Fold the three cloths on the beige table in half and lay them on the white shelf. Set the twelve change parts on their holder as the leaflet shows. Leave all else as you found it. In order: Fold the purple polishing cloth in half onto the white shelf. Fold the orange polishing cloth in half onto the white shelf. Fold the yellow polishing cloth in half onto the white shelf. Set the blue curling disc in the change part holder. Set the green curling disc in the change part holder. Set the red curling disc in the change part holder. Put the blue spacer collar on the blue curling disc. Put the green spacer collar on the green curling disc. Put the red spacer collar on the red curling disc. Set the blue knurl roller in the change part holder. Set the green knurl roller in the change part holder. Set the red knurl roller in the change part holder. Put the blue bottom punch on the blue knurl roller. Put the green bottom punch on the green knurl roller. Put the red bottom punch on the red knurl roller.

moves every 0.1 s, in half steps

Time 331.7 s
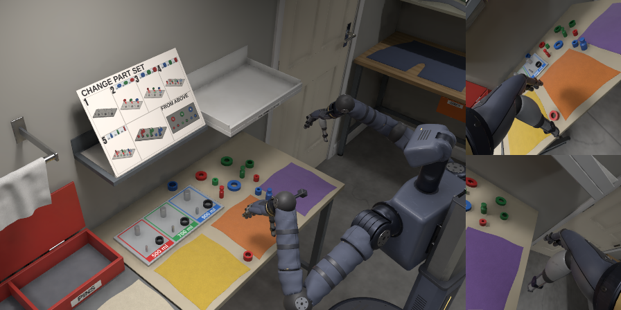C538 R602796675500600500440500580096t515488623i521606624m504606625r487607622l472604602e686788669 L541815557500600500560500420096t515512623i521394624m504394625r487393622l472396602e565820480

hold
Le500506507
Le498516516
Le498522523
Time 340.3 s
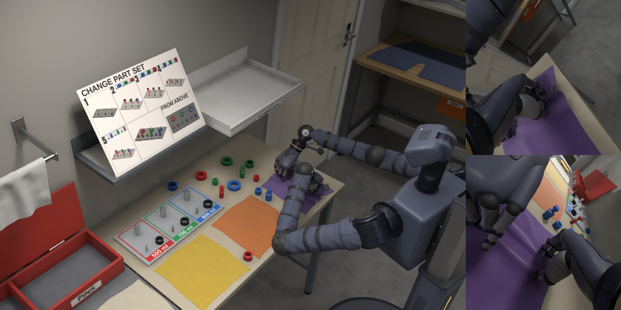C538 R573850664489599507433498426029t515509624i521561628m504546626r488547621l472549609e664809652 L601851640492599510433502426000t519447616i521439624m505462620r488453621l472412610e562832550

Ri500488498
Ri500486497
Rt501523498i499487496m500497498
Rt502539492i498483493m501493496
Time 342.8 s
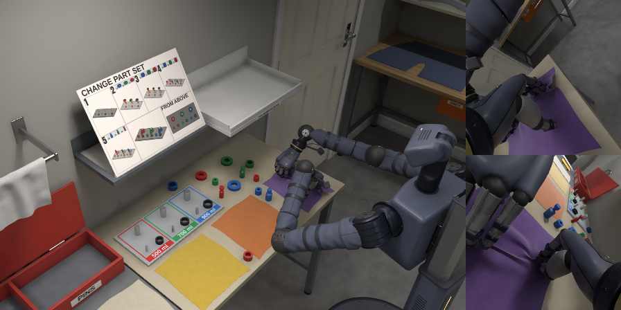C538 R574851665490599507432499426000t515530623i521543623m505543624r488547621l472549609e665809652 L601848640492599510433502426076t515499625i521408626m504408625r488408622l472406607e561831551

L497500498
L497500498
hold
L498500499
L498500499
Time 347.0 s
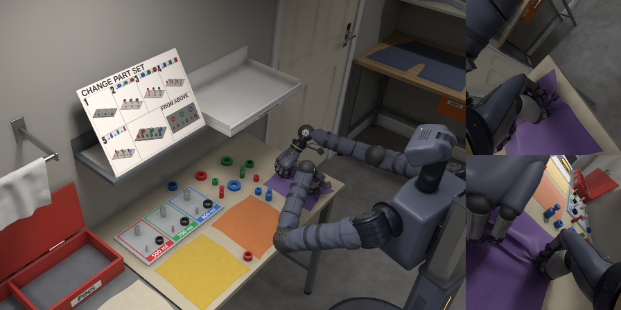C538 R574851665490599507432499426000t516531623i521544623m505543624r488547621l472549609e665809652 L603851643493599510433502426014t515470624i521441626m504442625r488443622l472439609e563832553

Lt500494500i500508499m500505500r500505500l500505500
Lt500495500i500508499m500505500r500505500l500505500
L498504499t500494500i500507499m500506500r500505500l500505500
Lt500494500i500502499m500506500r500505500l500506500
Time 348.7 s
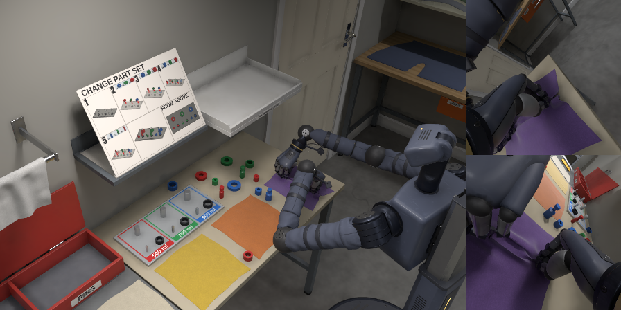C538 R574851665490599507432499426000t516531623i521544623m505544624r488547621l472549609e665809652 L603851643492599510433502426000t516454623i522445626m505455624r488453622l472451609e563831553

R500470500 L500474500
R502458501t503530488i498486493m500494497 L500464500
R503452500t502522492i499490495m500496498e503474512 L502458501
R503452500t501517495i499493497m499498499 L500458500
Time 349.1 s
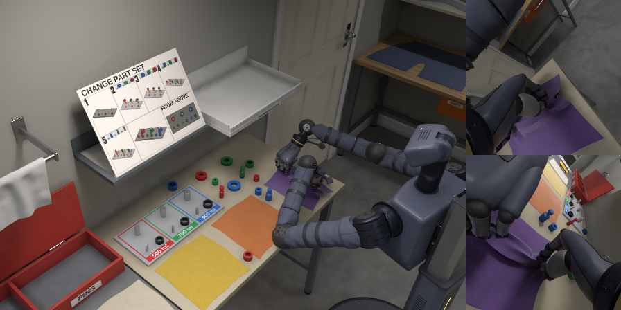C538 R574843665490599507433499426000t516531624i520544623m506544624r488547621l472549609e665805654 L603843643492599510433502426000t516454623i522445626m504458623r488453622l472451609e562828556

R502452501 L500458500
R501454498 L501458498
R502454497 L504458498
R504454498 L505458496
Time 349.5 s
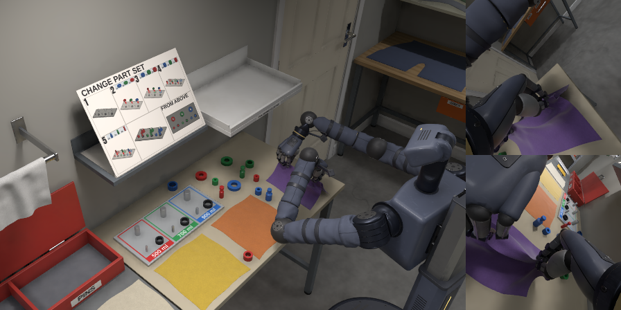C538 R574832664490599507432499426000t515531624i521544624m504544624r488547621l472549609e665800656 L603834643492599510433502426000t516454623i522445626m504458623r488453622l472451609e561824559

R505454496 L506458495
R506454495 L506458495
R509454492 L509458492
R514458488 L513458490
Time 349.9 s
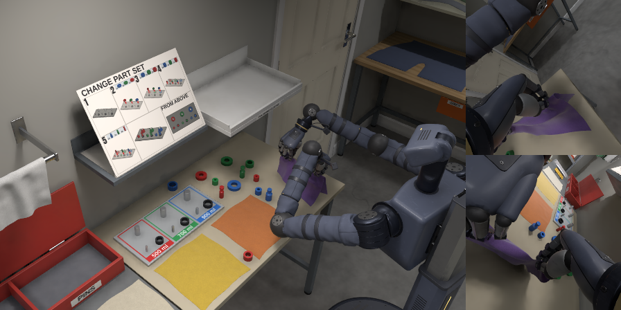C538 R575823664490599507432499426000t515531624i521544624m504544624r488547621l472549609e666796657 L605826642492599510433502426000t516454623i522445626m504458623r488453622l472451609e560820562

R518462486 L518462486
R522464484 L522464481
R520470483 L520470483
R516478485 L515478486
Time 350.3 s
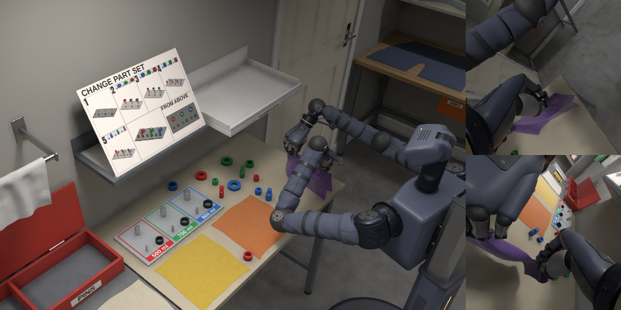C538 R580814660490599507432499426000t515531624i521544624m504544624r488547621l472549609e669795660 L609817638492599510433502426000t516454623i522445626m504458623r488453622l472451609e560816564

R510488490 L509488492
hold
hold
L500500500
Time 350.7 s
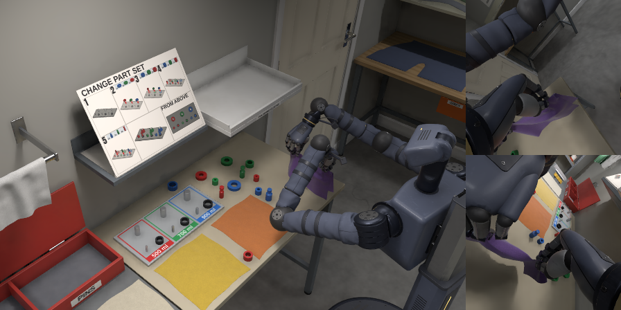C538 R581813659490599507432499426000t515531624i521544624m504544624r488547621l472549609e670796660 L610815637492599510433502426000t516454623i522445626m504458623r488453622l472451609e560815565

hold
hold
hold
hold
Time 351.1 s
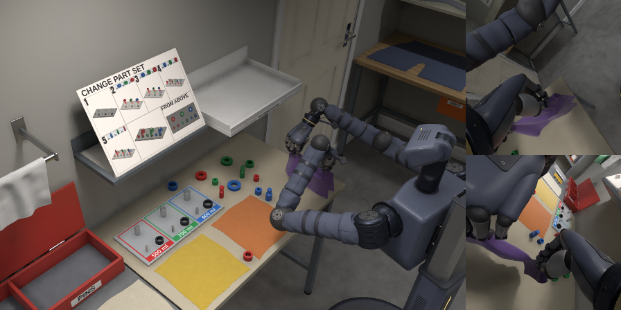C538 R581813659490599507433499426000t515531624i521544624m504544624r488547621l472549609e670796660 L610815637492599510433502426000t516454623i522445626m504458623r488453622l472451609e560815565

hold
hold
hold
hold
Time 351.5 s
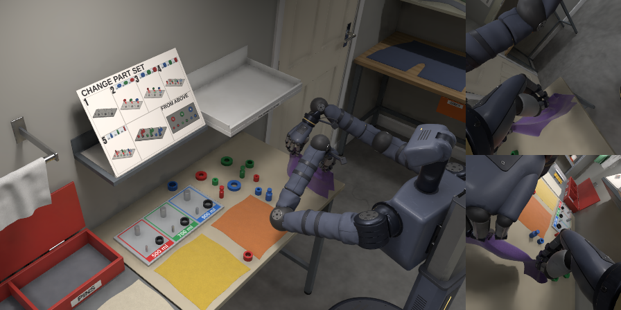C538 R581813659490599507433499426000t515531624i521544624m504544624r488547621l472549609e670796660 L610815637492599510433502426000t516454623i522445626m504458623r488453622l472451609e560815565

hold
hold
hold
hold
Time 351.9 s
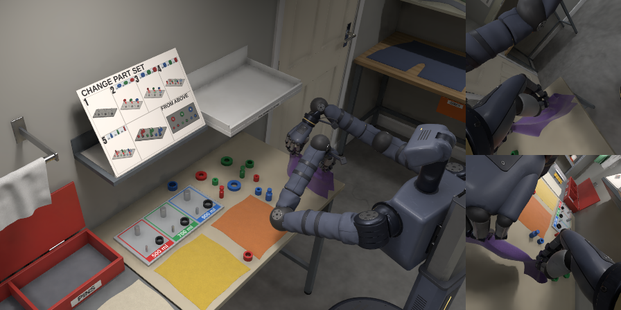C538 R581813659490599507433499426000t515531624i521544624m504544624r488547621l472549609e670796660 L610815637492599510433502426000t516454623i522445626m504458623r488453622l472451609e560815565

hold
hold
hold
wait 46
R500472500503500502500 L501472498
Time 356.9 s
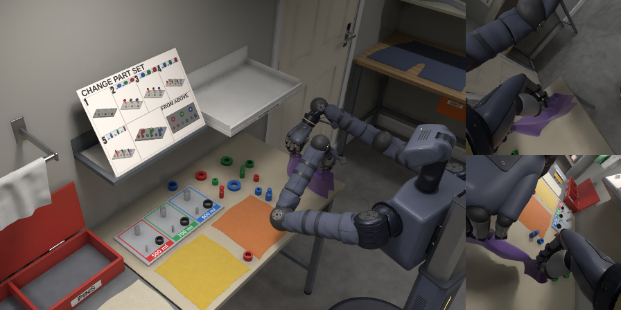C538 R581812659490599507432499426000t515531624i521544624m504544624r488547621l472549609e670796660 L610815637492599509433502426000t516454623i522445626m504458623r488453622l472451609e560815565

R499444502506500505500e501460506 L503442500
R498432499508500506500e498456503 L504430498
R500440500506500505500 L504436498
R500464500503500502500 L501462498
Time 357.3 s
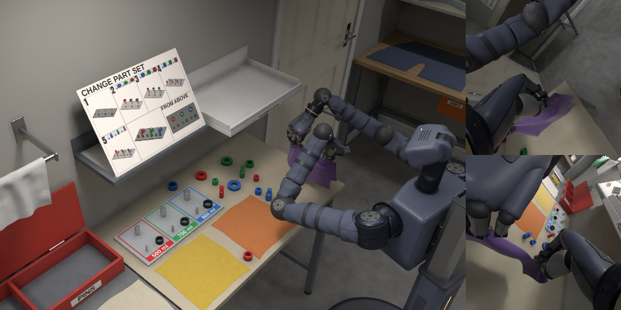C538 R581799659486598512433500426000t515531624i521544624m504544624r488547621l472549609e670788661 L611801636492599510433502426000t515452623i522445626m504457623r488453622l472451609e560807570

R499488502502500501500
hold
hold
hold
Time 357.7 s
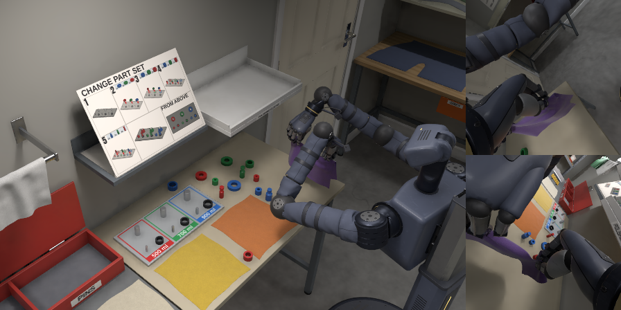C538 R581799659486598513433500426000t515531624i521544624m504544624r488547621l472549609e669787660 L611801636492599510433502426000t515452623i522445626m504457623r488453622l472451609e560806571

R501498498 L500498500
R500492500e500492500 L500492500e503494502
R500484500e500482500 L500484500e503486502
R500478500e500476500 L501478498e502478501
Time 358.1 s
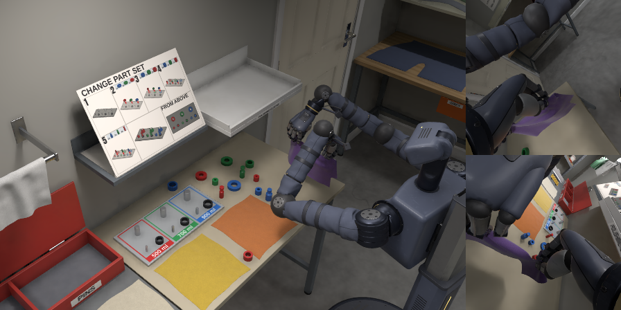C538 R581796659486598513433500426000t515531624i521544624m504544624r488547621l472549609e669785660 L611798637492599510433502426000t515452623i522445626m504457623r488453622l472451609e560804571

R501470498e500470500 L501470498e500470500
R500462500e500462500 L500462500e500462500
R500456500e498458499 L500456500e500456500
R501450498e498454499 L500452500e500452503
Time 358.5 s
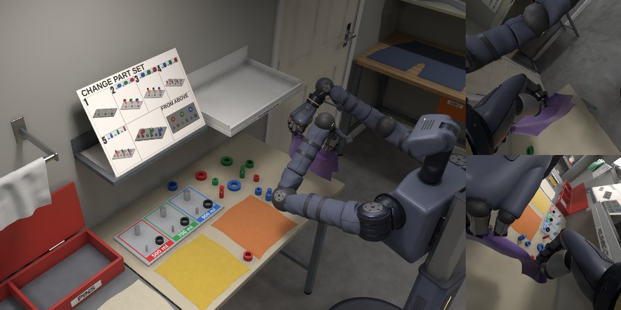C538 R581787659486598513433500426000t515531624i521544624m504544624r488547621l472549609e669777660 L611789636492599510433502426000t515452623i522445626m504457623r488453622l472451609e560796571

R501450498e498454499 L500450500e500452503
R500454500e498454499 L501454498e500456503
R500462500e500460500 L501462498e500462500
R500464500e500462500 L500464500e500462500
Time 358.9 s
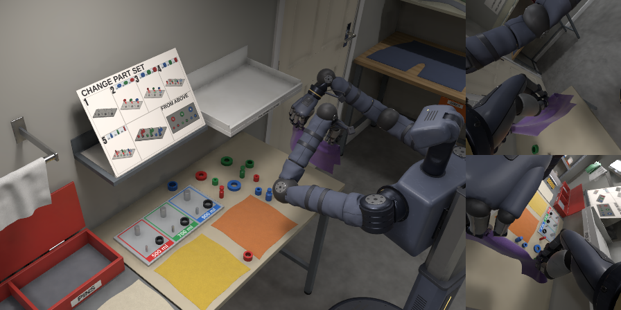C538 R581778659486598513433500426000t515531624i521544624m504544624r488547621l472549609e669767660 L611780636492599510433502426000t515452623i522445626m504457623r488453622l472451609e560787572

R500460500e498462499 L500460500e502460501
R500456500e498458499 L500458500e502458501
R501456498e500456500 L500458500e500458500
R501460498e500460500 L500460500e500460500
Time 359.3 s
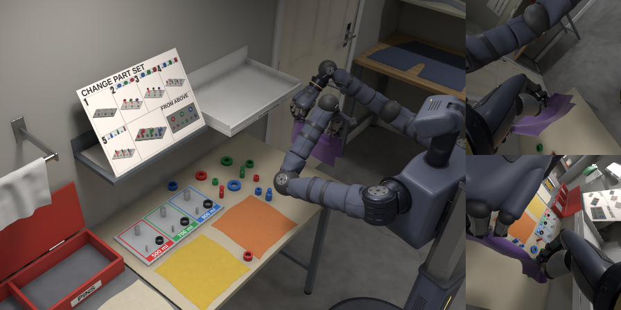C538 R581768659486598513433500426000t515531624i521544624m504544624r488547621l472549609e669758660 L611770636492599510433502426000t515452623i522445626m504457623r488453622l472451609e560778572

R500462500e500462500 L500462500e500460500
R500464500e500462500 L500462500e500462500
R500462500e500462500 L501462498e500462500
R500462500e500462500 L501462498e500462500
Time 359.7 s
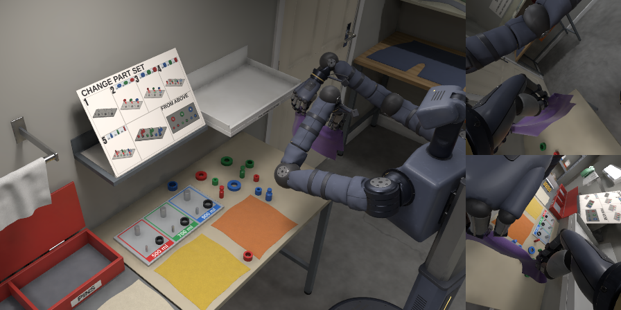C538 R581760659486598513433500426000t515531624i521544624m504544624r488547621l472549609e669750660 L611762636492599510433502426000t515452623i522445626m504457623r488453622l472451609e560769572

R500462500e500462500 L500462500e500462500
R500462500e500462500 L500462500e500462500
R500462500e500462500 L500462500e500462500
R501462498e500462500 L500462500e500462500
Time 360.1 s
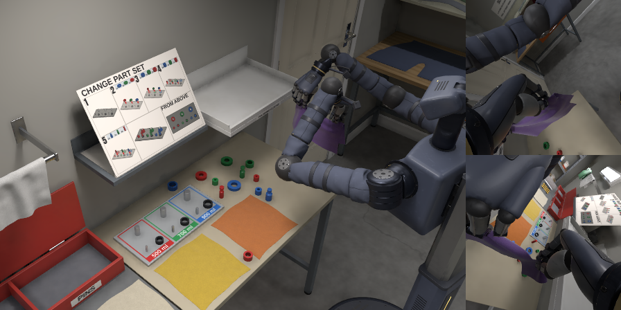C538 R580753659486598513433500426000t515531624i521544624m504544624r488547621l472549609e669741660 L611755636492599510433502426000t515452623i522445626m504457623r488453622l472451609e560761572

R501462498e500462500 L500462500e500462500
R500462500e500462500 L501464498e500464500
R500464500e500464500 L501464498e500464500
R500464500e500464500 L500464500e500464500
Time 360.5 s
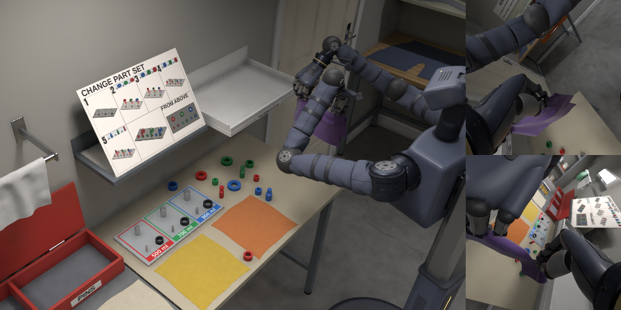C538 R581743659486598513433500426000t515531624i521544624m504544624r488547621l472549609e669733660 L611745636492599510433502426000t515452623i522445626m504457623r488453622l472451609e560753572

R501462498e500464500 L500462500e502462501
R501460498e500462500 L500462500e502462501
R500460500e500460500 L501462498e500462500
R500462500e498462499 L501462498e500462500
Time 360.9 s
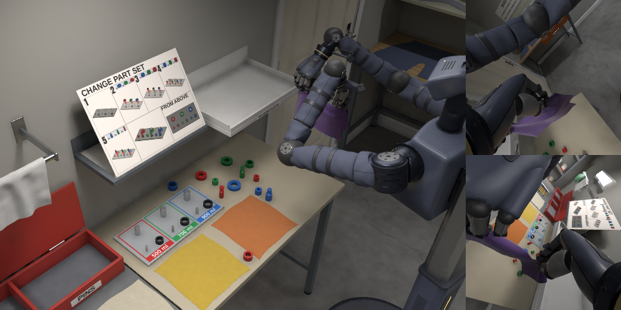C538 R581735659486598513433500426000t515531624i521544624m504544624r488547621l472549609e669724660 L611737636492599510433502426000t515452623i522445626m504457623r488453622l472451609e560744572

R500462500e500462500 L500460500e500460500
R500462500e500462500 L500462500e500460500
R500464500e500462500 L500464500e500464500
R501464498e500464500 L500464500e502464501
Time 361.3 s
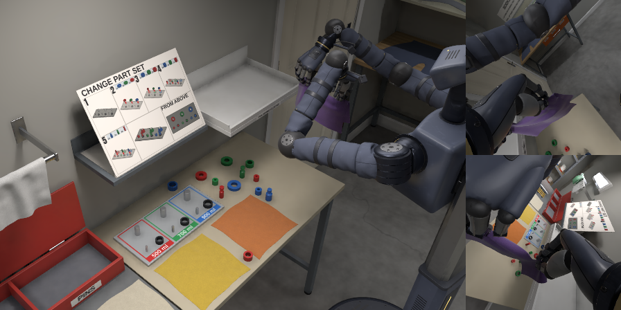C538 R580727659486598513433500426000t515531624i521544624m504544624r488547621l472549609e669716660 L611729636492599510433502426000t515452623i522445626m504457623r488453622l472451609e560736571

R500462500e500462500 L500462500e502462501
R500464500e500464500 L500466500e501464498
R501472498e502468501 L501472498e501468496
R501480498e502476501 L501480498e500476497
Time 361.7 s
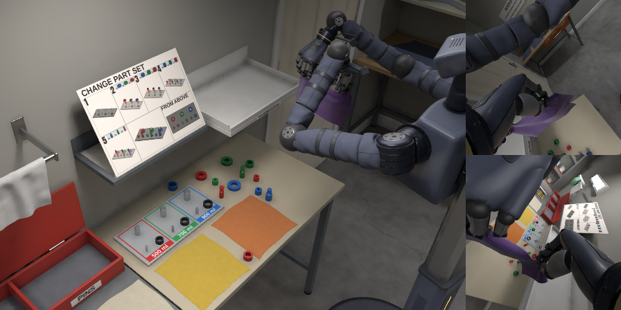C538 R581720659486598513433500426000t515531624i521544624m504544624r488547621l472549609e669708660 L611722636492599510433502426000t515452623i522445626m504457623r488453622l472451609e560728571

R502488501e502486501 L500486500e500484500
hold
hold
hold
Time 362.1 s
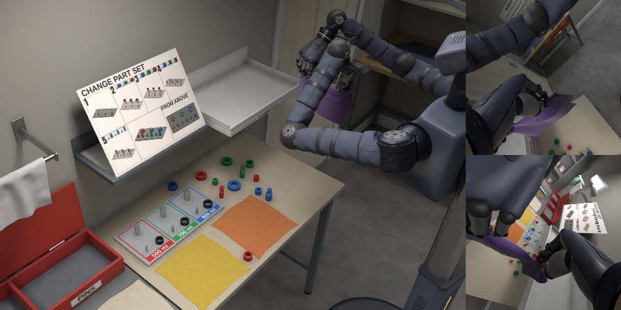C538 R581719659486598513433500426000t515531624i521544624m504544624r488547621l472549609e670707661 L611721637492599509433502426000t515452623i522445626m504457623r488453622l472451609e560726571

hold
hold
hold
hold
hold
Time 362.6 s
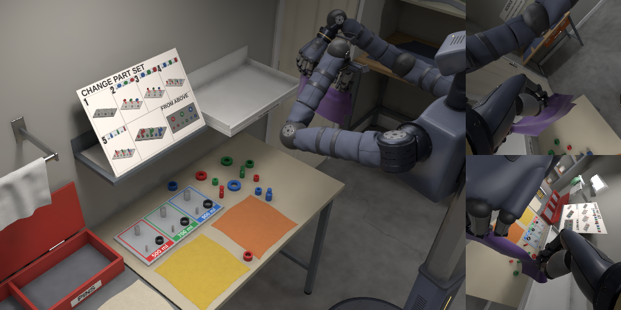C538 R581719659486598513433500426000t515531624i521544624m504544624r488547621l472549609e670707661 L611721636492599510433502426000t515452623i522445626m504457623r488453622l472451609e560726571

hold
hold
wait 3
L499482502497500498500
L498464503494500495500
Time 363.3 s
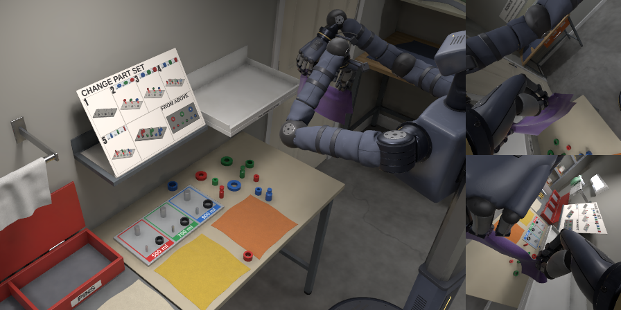C538 R581719659486598513433500426000t515531624i521544624m504544624r488547621l472549609e670707661 L610718637493599508433501426000t515452623i522445626m504457623r488453622l472451609e560725572

L498458503492500497500
L498462503492500497500
L499476502
L500492500498500499500
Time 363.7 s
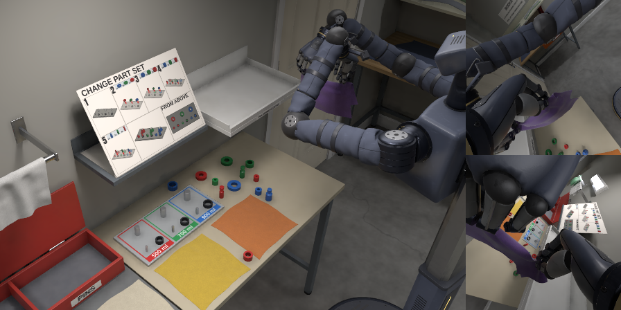C538 R581719659486598513433500426000t515531624i521544624m504544624r488547621l472549609e670707661 L610712637495600504433500426000t515452623i522445626m504457623r488453622l472451609e561719575

hold
hold
hold
B501500503
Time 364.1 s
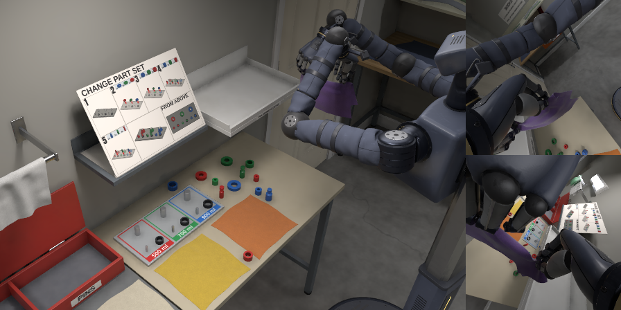C538 R581719659486598513433500426000t515531624i521544624m504544624r488547621l472549609e670707661 L610712637496600503433500426000t515452623i522445626m504457623r488453622l472451609e561719575

B505500512
B510500526
R493502500 L493500500 B514501540
R488502499 B518501551
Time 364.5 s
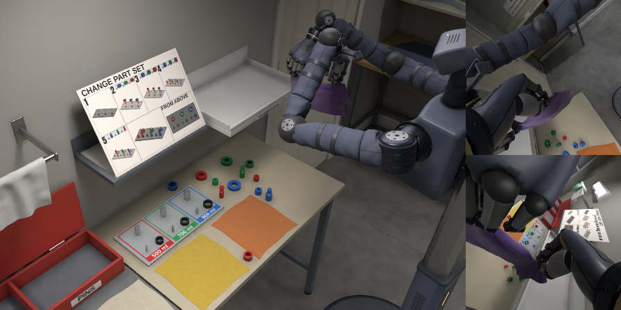C538 R568718653484598511440499420000t515531624i521544624m504544624r488547621l472549609e659707662 L599711634495600503440499420000t515452623i522445626m504457623r488453622l472451609e557719569

L490502497 B522501559
R495500496 B524502566
B526502572
B527502573
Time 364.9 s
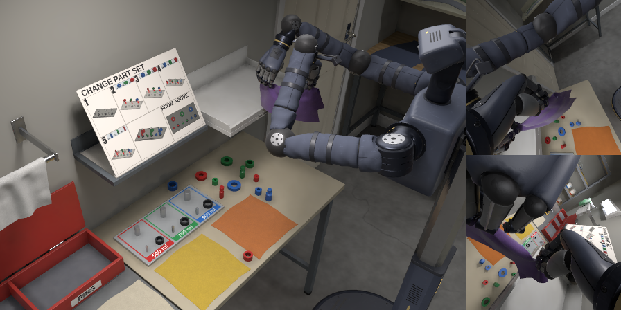C538 R539719635483598508458500409000t515531624i521544624m504544624r488547621l472549609e628707663 L574712623495600502458500409000t515452623i522445626m504457623r488453622l472451609e547719551

L500498497 B527502571
B525502569
B523502563
B520501554
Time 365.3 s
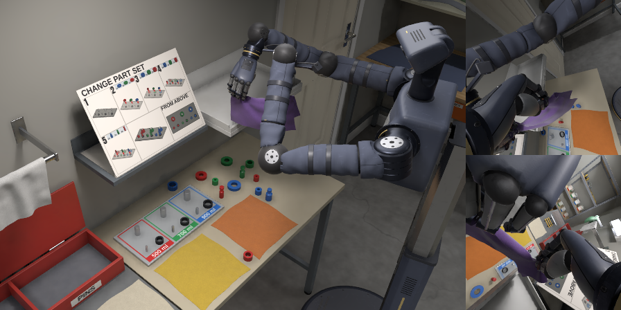C538 R516719612482598504477500403000t515532624i521544624m504544624r488547621l472549609e596706657 L552712607495600501477500403000t515452623i522445626m504457623r488453622l472451609e541719531

B516501543
L508498503 B512501533
B507501520
R505498504 B503500505
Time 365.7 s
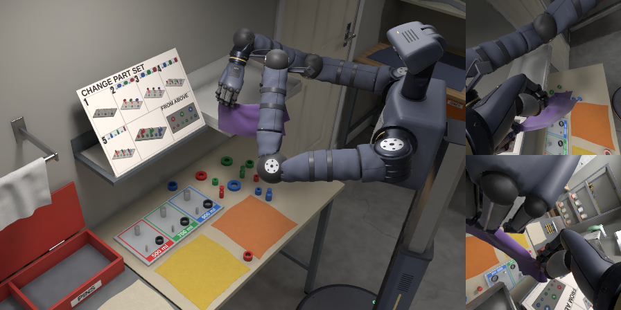C538 R508719601481598503485500401000t515532624i521544624m504544624r488547621l472549609e582706652 L545712600495600501485500401000t515452623i522445626m504457623r488453622l472451609e539719521

R505498506 L505498504 B507500489
B516500473
L498502509 B526499456
R489506512 B533499442
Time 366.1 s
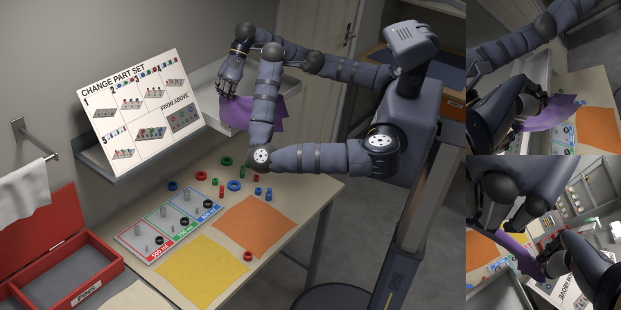C538 R506718618481598505476500403000t515532624i521544624m504544624r488547621l472549609e582706660 L543711612494600502476500403000t515452622i522445626m504457623r488453622l472451609e531719532

R489508514 L490506513498502499500 B538498435
B540498431
B539498433
R510494497 B534498441
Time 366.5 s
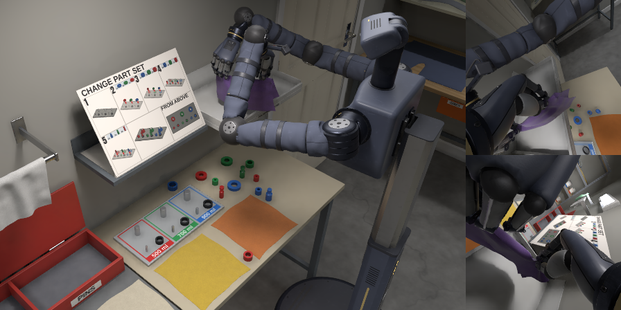C538 R503719655483598508458500409000t515532624i521544624m504544624r488547621l472549609e587707680 L538712643495600502457499410000t515452622i523445626m504457623r488453622l472451609e512719564

L506496495 B527499452
B518499468
R500498490 B508499485
R500496487 L501496488
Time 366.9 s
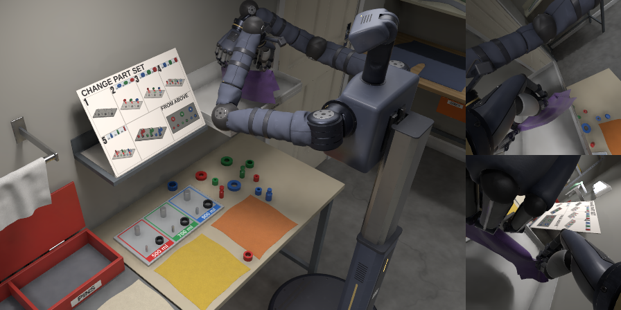C538 R505719670483598509450499413000t515532624i521544624m504544624r488547621l472549609e592707689 L539712655495600502450499414000t515451622i523445626m504457623r488453622l472451609e505719583

R502496487 L502496487
hold
hold
hold
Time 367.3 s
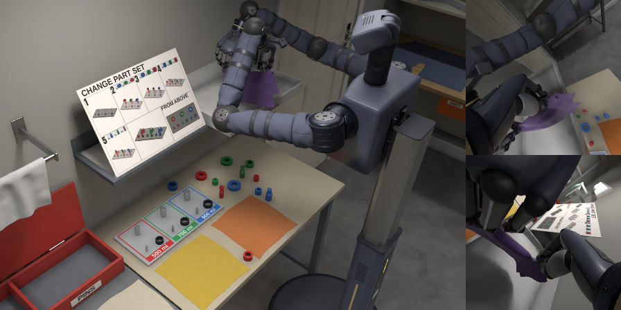C538 R506718668483598509451500413000t515532624i521544624m504544624r488547621l472549609e592707689 L539712653495600503450500413000t515451622i523445626m504457623r488453622l472451609e505719582

hold
hold
hold
B500500500
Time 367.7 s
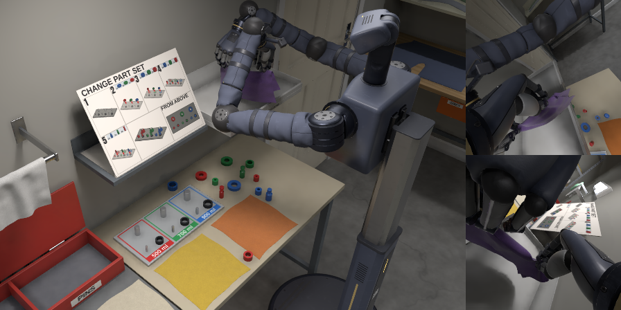C538 R505719668483598509451500413000t515532624i521544624m504544624r488547621l472549609e592707689 L539712653495600502450500413000t515451622i523445626m504457623r488453622l472451609e505719582

hold
hold
hold
hold
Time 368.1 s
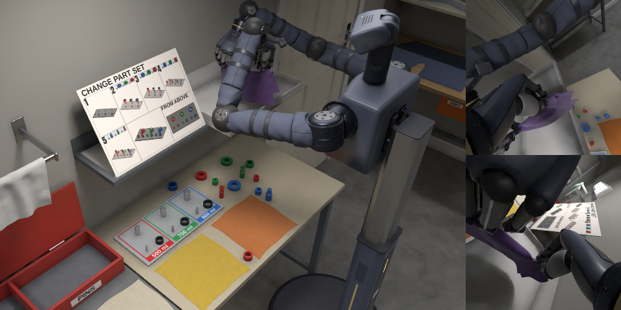C538 R505719668483598509451500413000t515532624i521544624m504544624r488547621l472549609e592707689 L539712653495600502450499413000t515451622i523445626m504457623r488453622l472451609e505719582

hold
hold
hold
hold
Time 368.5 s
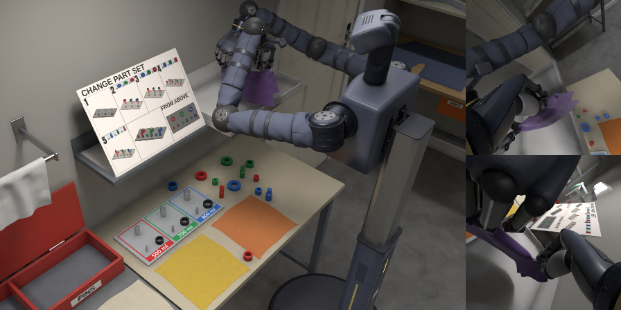C538 R505719668483598509451500413000t515532624i521544624m504544624r488547621l472549609e592707689 L539712653495600502450500413000t515451622i523445626m504457623r488453622l472451609e505719582

hold
hold
hold
hold
